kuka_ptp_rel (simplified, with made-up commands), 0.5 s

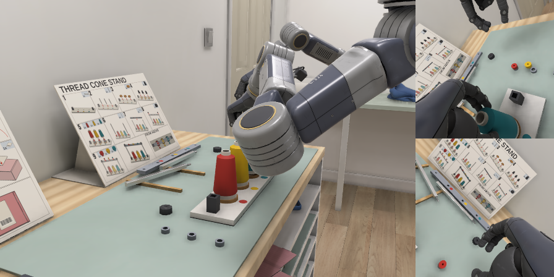R joints 54 71 -75 114 52 -83 41, 486 -174 169, 0 0 -100, 98 19 0, 35, tips 15 22 124, 24 72 126, 6 72 125, -10 40 66, -21 39 59. L joints 36 60 -81 115 45 -78 35, 427 24 118, -1 -1 -100, -80 59 1, 35, tips 16 -20 124, 24 -70 125, 5 -70 126, -10 -43 56, -22 -41 51. Torso joints 571. Base. Camera 117 961 372, 40 -88 -25, -91 -42 0

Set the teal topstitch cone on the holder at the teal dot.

R: PTP_REL {A1 -0.04, A2 0.00, A3 0.00, A4 -0.06, A5 0.00, A6 0.02, A7 -0.01}
R: GRIP(34.8)
L: PTP_REL {A1 0.35, A2 -0.62, A3 -0.68, A4 -0.21, A5 -0.66, A6 0.57, A7 -0.26}
L: GRIP(45.9)
L: SET_thumb({thumb_x -0.2, thumb_y 17.3, thumb_z 1.4})
L: SET_index({index_x 1.1, index_y -11.4, index_z 1.2})
L: SET_middle({middle_x 0.0, middle_y -10.4, middle_z 1.3})
